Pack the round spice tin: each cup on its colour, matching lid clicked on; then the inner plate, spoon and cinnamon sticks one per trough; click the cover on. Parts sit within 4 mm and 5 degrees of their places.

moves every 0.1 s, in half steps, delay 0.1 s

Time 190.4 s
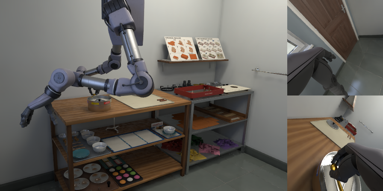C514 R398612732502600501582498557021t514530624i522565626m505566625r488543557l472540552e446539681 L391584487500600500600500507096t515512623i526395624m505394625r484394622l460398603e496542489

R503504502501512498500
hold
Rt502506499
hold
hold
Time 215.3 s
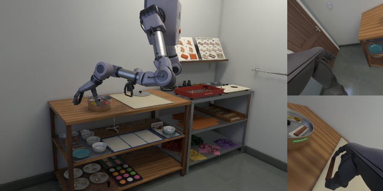C514 R468614743499600502440498580049t515503625i524590625m505544571r489540563l473538557e558550694 L423584564500600500597500477096t515512623i526395624m505394625r484394622l460398603e524542535

R437490464500462500500
R438490463499462502500
R438490463499462502500
R436490463500462500500
R436490463500462500500
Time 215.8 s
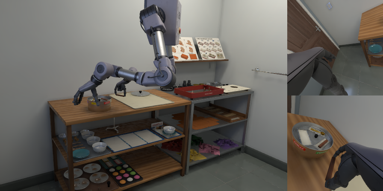C514 R451612733498600501416498554049t515503625i524590625m505544571r489540563l473538557e547553690 L423584564500600500597500477096t515512623i526395624m505394625r484394622l460398603e524542535

R439490465500462500500
R437490464500462500500
R436488463500462500500
R438490463500462500500
R438492463497462501500
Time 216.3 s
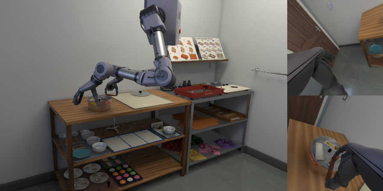C514 R434609723499600501402498521049t515503625i524590625m505544571r489540563l473538557e532554688 L423584564500600500597500477096t515512623i526395624m505394625r484394622l460398603e524542535

R439494465497464501500
R443500470500466500500
R450510471500470500500
R461520475500474500500
R470524483500478500500
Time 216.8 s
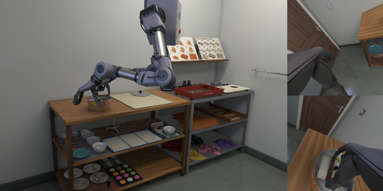C514 R418609714499600500401499488049t515503625i524590625m505544571r489540563l473538557e516553688 L423584564500600500597500477096t515512623i526395624m505394625r484394622l460398603e524542535

R486516492500488500500
hold
hold
hold
R500518500
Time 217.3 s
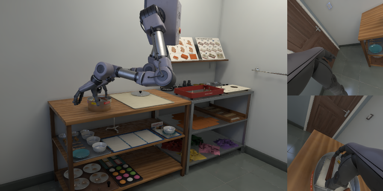C514 R414612711499600500403499478049t515503625i524590625m505544571r489540563l473538557e511552689 L423584564500600500597500477096t515512623i526395624m505394625r484394622l460398603e524542535

R500534500
R501536498499502502500
R500526500
R500518500500500500500
R498510499
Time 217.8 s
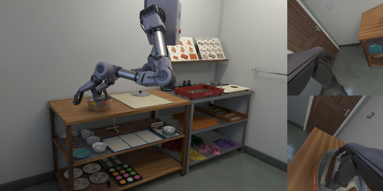C514 R414619711498600499402498479049t515503625i524590625m505544571r489540563l473538557e510551689 L423584564500600500597500477096t515512623i526395624m505394625r484394622l460398603e524542535

R500506500
R500502500
hold
hold
Rt501503500i500498501m500500499r500500499
Rt500501500i500499500r500500499
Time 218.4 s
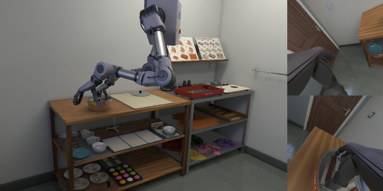C514 R414621711498600499402498478049t515503625i524590625m505544571r489540563l473538557e510551689 L423584564500600500597500477096t515512623i526395624m505394625r484394622l460398603e524542535

Rt500499500i500500499m500500501r500500501
Ri500500499m500500501r500500501
Rt500499500i500501500
Rt500499500i500502500
Rt500498500i500503500
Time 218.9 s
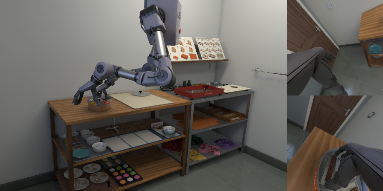C514 R414621711498600499402498478051t515501624i525591625m505544572r489540563l473538557e510551689 L423584564500600500597500477096t515512623i526395624m505394625r484394622l460398603e524542535

Ri500502501m500500501r500500501l500500501
Rt501500500m500500502r500500502l500500502
Rr500500502l500500502
R500496500i500499500
R500480500m500500501r500500501l500500501
R500458500t500499500
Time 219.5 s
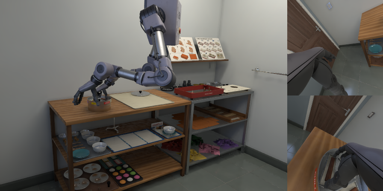C514 R414620711498600499402498478053t515500624i525593626m505544573r489540565l473538559e510551689 L423584564500600500597500477096t515512623i526395624m505394625r484394622l460398603e524542535

R500438500
R500430500
R500436500
R500452500
R500474500
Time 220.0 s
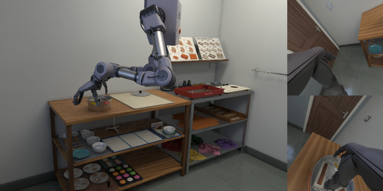C514 R414603711498600499402498478054t515499624i525593626m505544574r489540566l473538559e512552688 L423584564500600500597500477096t515512623i526395624m505394625r484394622l460398603e524542535

R500492500
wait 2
B500500501
B498493506
B495481516
B492467528
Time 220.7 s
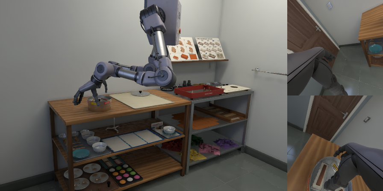C514 R414601710498600499403498478054t515499624i525593626m505544574r489540566l473538559e512552689 L423584564500600500597500478096t515512623i526395624m505394625r484394622l460398603e525542536

B489456538
B487446545
B486441549
B486441550
B487443548
